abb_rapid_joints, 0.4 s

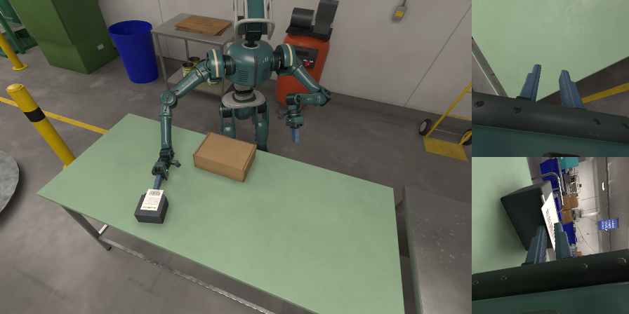R joints 43 63 -80 56 -73 -32 78, 590 -614 899, 95 -30 -12, 11 -5 99, 14. L joints 60 32 -59 111 38 -95 -29, 530 120 1023, 58 -1 -82, -82 0 -58, 30. Torso joints 447. Base. Camera 1321 -409 1857, -65 17 -74, 23 97 2
T_ROB_R: MoveAbsJ [43.2,62.8,-79.6,56.2,-73.0,-31.5,78.1], vmax, fine, tool0;
T_ROB_R: g_MoveTo 13.7;
T_ROB_L: MoveAbsJ [60.0,32.1,-59.5,111.4,37.7,-94.8,-28.5], vmax, fine, tool0;
T_ROB_L: g_MoveTo 30.0;
Set_torso [446.7];
Set_base [0.0,0.0,0.0];

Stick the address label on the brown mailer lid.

T_ROB_R: MoveAbsJ [44.6,60.1,-79.9,51.3,-76.6,-30.7,81.6], vmax, fine, tool0;
Set_base [-0.1,0.1,0.0];
